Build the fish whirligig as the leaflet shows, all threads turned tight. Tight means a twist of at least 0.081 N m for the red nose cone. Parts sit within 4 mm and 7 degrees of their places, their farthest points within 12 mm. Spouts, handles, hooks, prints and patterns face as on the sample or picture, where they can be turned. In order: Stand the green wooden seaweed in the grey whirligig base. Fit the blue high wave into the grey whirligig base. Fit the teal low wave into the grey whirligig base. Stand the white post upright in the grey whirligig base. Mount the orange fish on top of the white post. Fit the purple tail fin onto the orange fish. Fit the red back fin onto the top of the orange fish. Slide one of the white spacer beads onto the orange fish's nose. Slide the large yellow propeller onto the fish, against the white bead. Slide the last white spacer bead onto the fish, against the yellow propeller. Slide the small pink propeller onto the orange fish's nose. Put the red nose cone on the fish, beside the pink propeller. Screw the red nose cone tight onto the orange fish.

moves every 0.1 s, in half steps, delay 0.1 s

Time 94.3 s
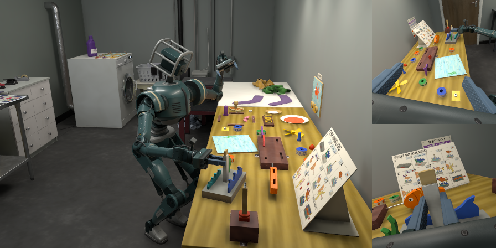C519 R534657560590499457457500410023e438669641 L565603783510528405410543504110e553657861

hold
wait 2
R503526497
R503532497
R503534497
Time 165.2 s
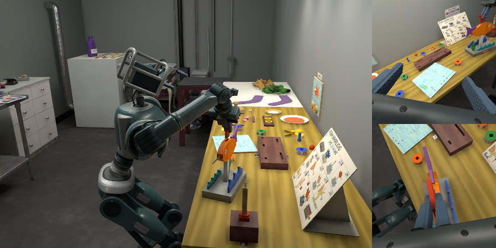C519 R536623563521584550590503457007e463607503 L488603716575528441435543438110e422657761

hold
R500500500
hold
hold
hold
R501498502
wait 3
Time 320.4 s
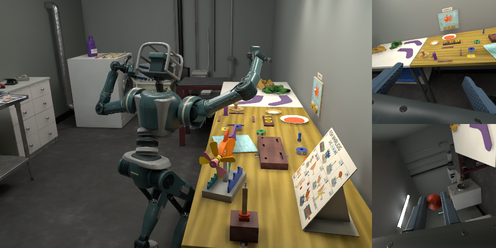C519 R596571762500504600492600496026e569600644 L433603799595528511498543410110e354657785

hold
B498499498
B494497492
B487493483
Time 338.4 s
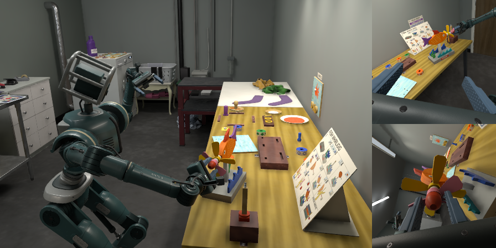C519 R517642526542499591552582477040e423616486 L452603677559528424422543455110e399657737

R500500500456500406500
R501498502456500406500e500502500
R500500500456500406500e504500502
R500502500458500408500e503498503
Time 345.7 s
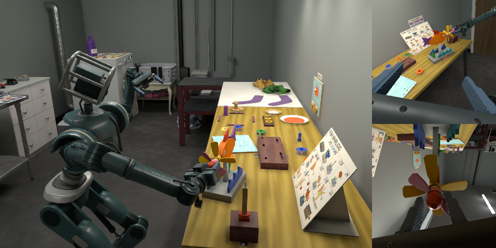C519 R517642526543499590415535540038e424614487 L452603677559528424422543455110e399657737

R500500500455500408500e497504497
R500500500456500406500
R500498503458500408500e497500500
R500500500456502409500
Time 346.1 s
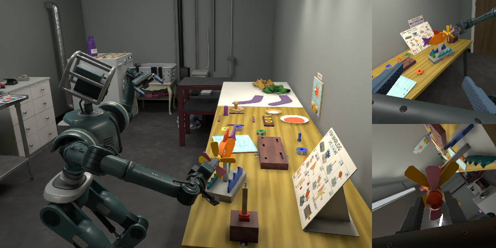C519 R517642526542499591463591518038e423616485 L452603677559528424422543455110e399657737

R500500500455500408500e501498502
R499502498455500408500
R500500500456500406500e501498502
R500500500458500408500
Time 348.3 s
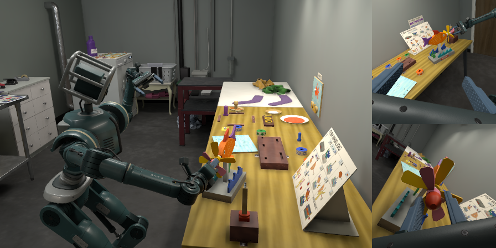C519 R517642526542499591559424472038e423618484 L452603677559528424422543455110e399657737

hold
hold
hold
hold
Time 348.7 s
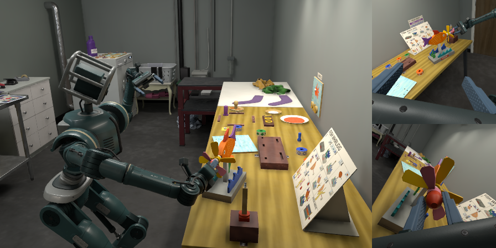C519 R517642526542499591559424472027e423619484 L452603677559528424422543455110e399657737

R500500500502500506500
R500500500512500527496
R500500500524500551500
R500500500535500570500
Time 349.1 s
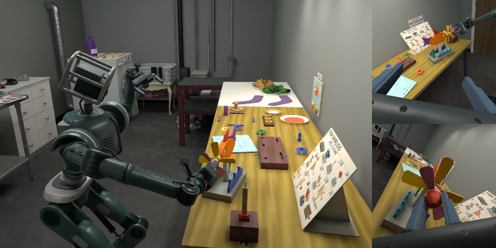C519 R517642526542500591562427471026e423618485 L452603677559528424422543455110e399657737

R500498500540500583500
R500498500544500591500
R500498500544500594500
R500498500544500594500e509480514
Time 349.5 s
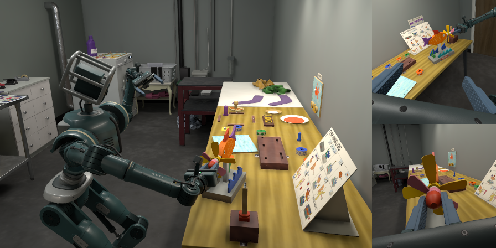C519 R517642526542499591590491458026e424616486 L452603677559528424422543455110e399657737

R500500500545502592500
R502500499544502591500
R502500499542500592500
R500500500544500594500
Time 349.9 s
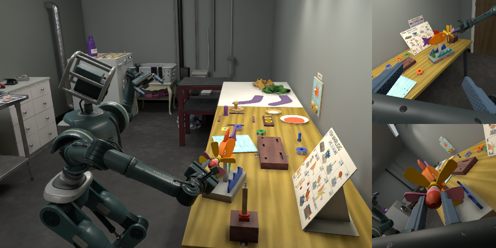C519 R517642526542499591570564468026e426612489 L452603677559528424422543455110e399657737

R500500500544502594500
R500500500544500594500e510482515
R500500500542500592500
R500500500542500592500e501494504
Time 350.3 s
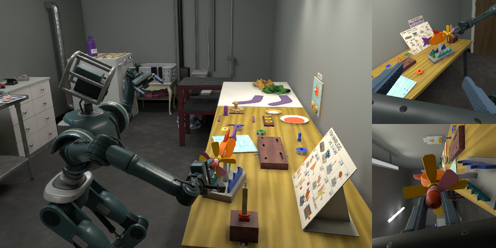C519 R517642526542499591509600497026e428609491 L452603677559528424422543455110e399657737

R500502500544500594500
R500502500542500592500e500500500
R501502502542500592500
R500502500544498594500e501500502
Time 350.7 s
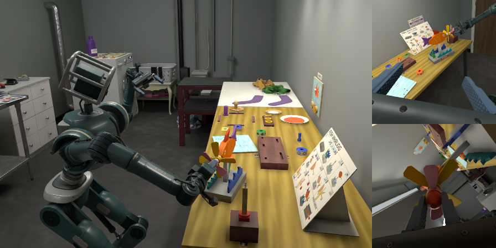C519 R517642526543499590444578528026e428608492 L452603677559528424422543455110e399657737

R498502501544498594500e497502497
R500502500544500594500
R501502502544498594500e501498504
R501500502544498594500
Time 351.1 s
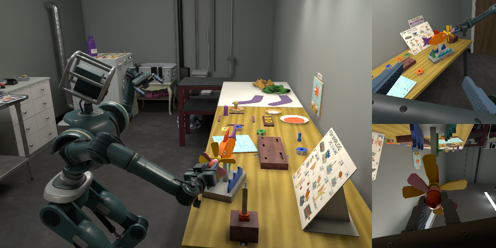C519 R517642526543499590410511543026e428608492 L452603677559528424422543455110e399657737

R500500503544500594500e501498502
R500500503544500594500e496502495
R500500500544500591500
R500500500538500577500e500502500
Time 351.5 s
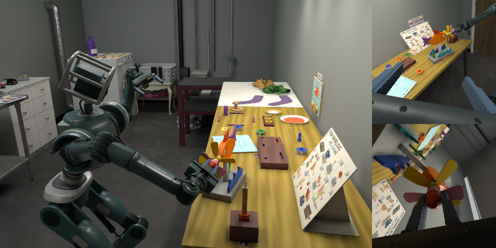C519 R517642526543500590430437533026e428608492 L452603677559528424422543455110e399657737

R500500500528500562511
R500500500516500536500e497502497
hold
R500500500501500502500
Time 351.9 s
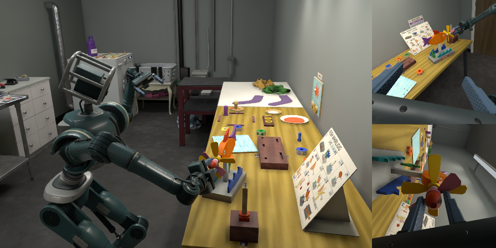C519 R517642526542500591466407516037e428608492 L452603677559528424422543455110e399657737

R500500500497500497500
R500500500487500475500
R500500500476500449500
R500500500467500429500
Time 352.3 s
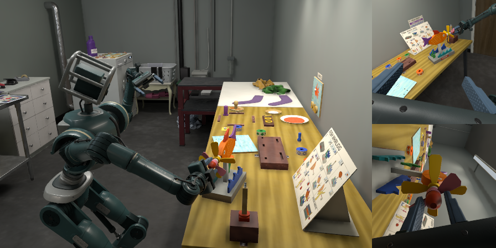C519 R517642526542500591459411519037e428609491 L452603677559528424422543455110e399657737

R500500500460500414500
R500500500455500408500
R500500500456500409500
R500500500456500409500
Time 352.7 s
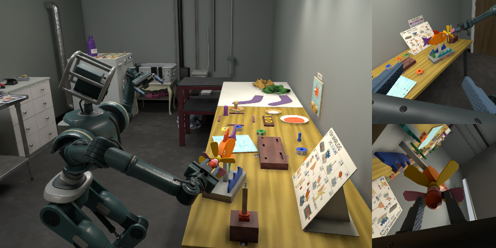C519 R517642526543500590417459539037e426611489 L452603677559528424422543455110e399657737

R502500499455500408500
R500500500456500406500
R500500500456500406500
R500500500456500409500
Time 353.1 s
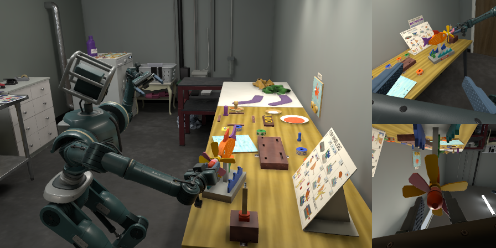C519 R517642526543499590415535540037e424615486 L452603677559528424422543455110e399657737

R500500500455500408500e499502498
R500500500455500408500
R500498500456500406500e501498502
R500500500456500406500
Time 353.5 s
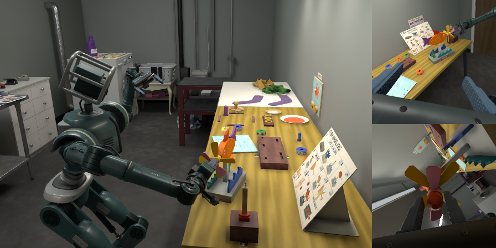C519 R517642526543500590462591518037e423616485 L452603677559528424422543455110e399657737

R501498502455500408500e501498502
R500502500455500408500
R500500500455500408500e501496502
R499500498456500409500
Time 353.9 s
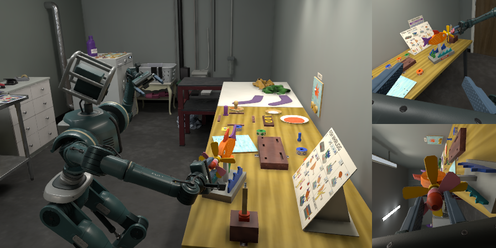C519 R517642526543500590532594486037e423617485 L452603677559528424422543455110e399657737

R498498501456498406500e503498503
R500502500458500408500
R501500502456500409500e501498502
R500500500456500409500
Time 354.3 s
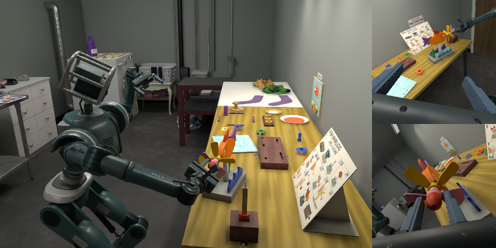C519 R517642526542499591582542462037e423617485 L452603677559528424422543455110e399657737

R500498500456500406500e503496503
R499502498456500406500
R500500500456500409500
R500500500462500423500
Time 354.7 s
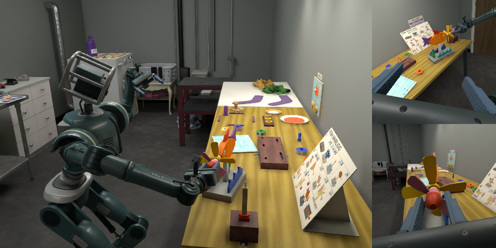C519 R517642526542499591585466460037e423616486 L452603677559528424422543455110e399657737

R500500500469500437500
R500500500484500464500
hold
hold
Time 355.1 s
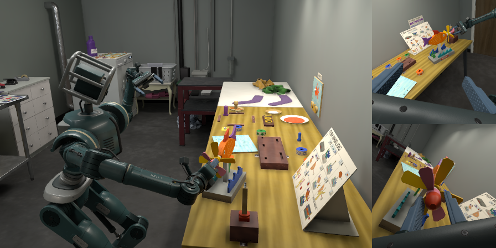C519 R517642526542499591559425472037e422619484 L452603677559528424422543455110e399657737

R499502498500500500500
R499504498500500500486
hold
hold
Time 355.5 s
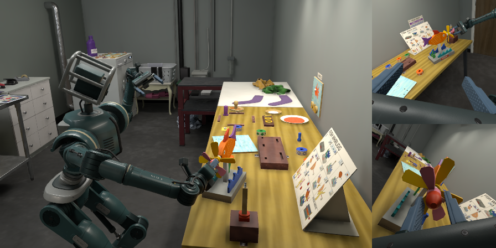C519 R517642526542499591559424472033e422619484 L452603677559528424422543455110e399657737

hold
R500500500501500504500
R500500500512500527500
R500500500524500551496
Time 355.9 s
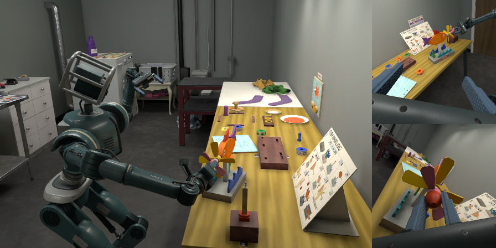C519 R517642526542500591560425472027e422619484 L452603677559528424422543455110e399657737

R500500500533500571500
R500500500540500586500
R500500500542500592500e510478512
R502500499544500594500
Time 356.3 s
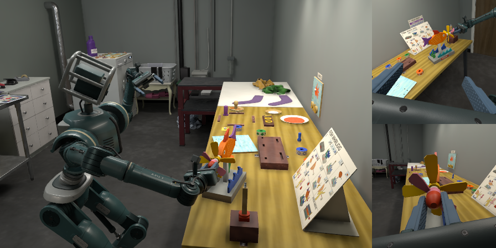C519 R517642526542499591589482459027e423617485 L452603677559528424422543455110e399657737

R502500499542500592500
R500500500542502592500
R500500500542502592500
R500500500544500594500
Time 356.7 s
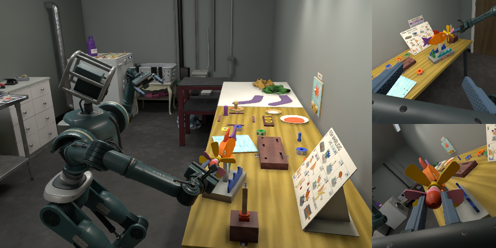C519 R517642526542499591575556465027e425613488 L452603677559528424422543455110e399657737

R502500499544500594500
R502500499544500594500e510484515
R500500500542500592500
R500500500542500592500
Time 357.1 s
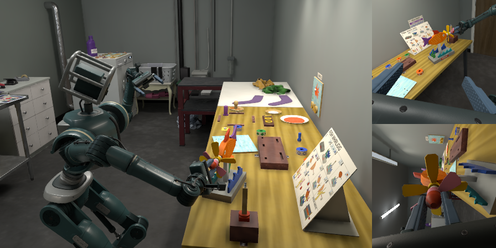C519 R517642526542498591518598493026e427610490 L452603677559528424422543455110e399657737

R500502500542500595500
R500502500541500593500e503496503
R500502500541500593500
R500502500542500592500e499500498
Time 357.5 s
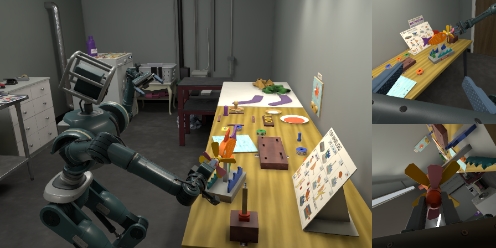C519 R517642526543499590451583525027e428609492 L452603677559528424422543455110e399657737

R501502502544500594500
R500502500544498594500e501500502
R501500502542498592500
R501500502544500594500e501498502
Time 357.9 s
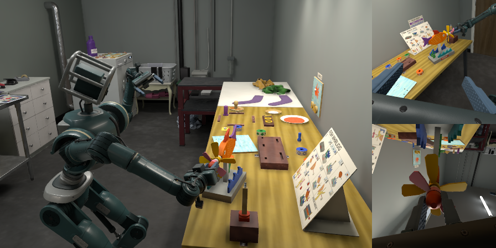C519 R517642526543499590412521542026e428608492 L452603677559528424422543455110e399657737

R501500502544500594500e497502497
R500500500544500594500
R500500500544500594500e497502497
R501500502544500591500
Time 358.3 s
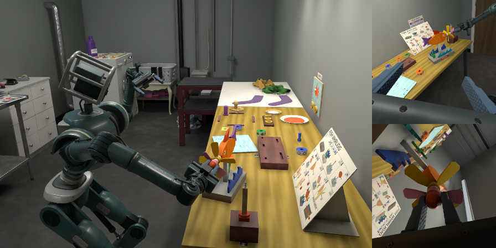C519 R517642526543499590424445535026e428608492 L452603677559528424422543455110e399657737

R500500500538500580500
R500500500528500562511e499504496
R500500500516500536500
hold
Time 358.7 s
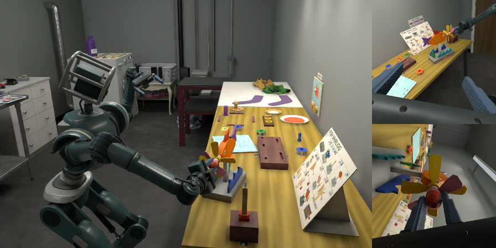C519 R517642526542500591465408516033e428609492 L452603677559528424422543455110e399657737

hold
R501498502498500494500
R500500500488500473500
R500500500476500449500
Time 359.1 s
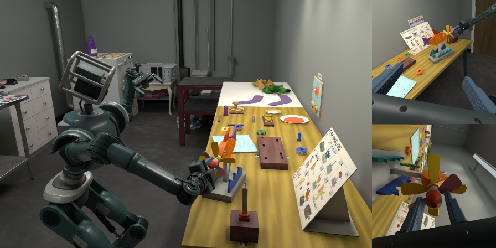C519 R517642526542499591463409517037e428609492 L452603677559528424422543455110e399657737

R500500500464500428500
R500500500458500415500
R500502500456500409500
R500502500456500406500
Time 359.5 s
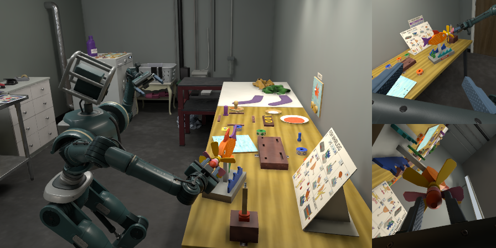C519 R517642526542500591422450537037e426611490 L452603677559528424422543455110e399657737

R500500500456500406500
R500500500456500409500
R500500500456500409500
R500500500455500408500
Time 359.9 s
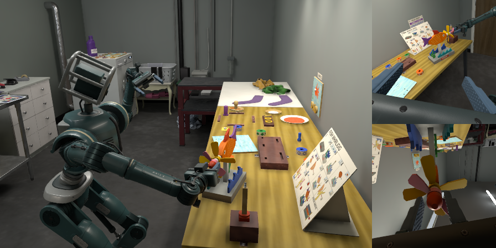C519 R517642526542500591413525541037e425614487 L452603677559528424422543455110e399657737

R500500500456500406500
R499500498458500408500e499502498
R500500500455500408500
R501498502455500408500e501498502
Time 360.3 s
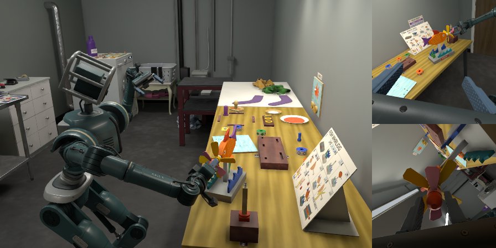C519 R517642526542499591447581526037e424616486 L452603677559528424422543455110e399657737

R500500500456500406500
R500500500458500408500e501498502
R499502498456500409500
R500500500455500408500e501496502
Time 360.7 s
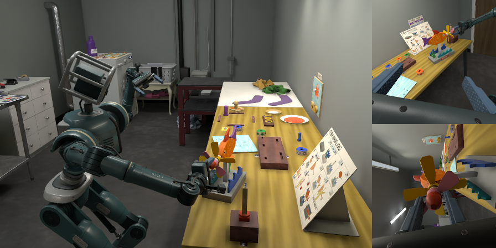C519 R517642526542499591522597490037e424617486 L452603677559528424422543455110e399657737

R500500500456500406500
R501498502456500406500e501498502
R502502499456500409500
R500500500455500408500e501498502
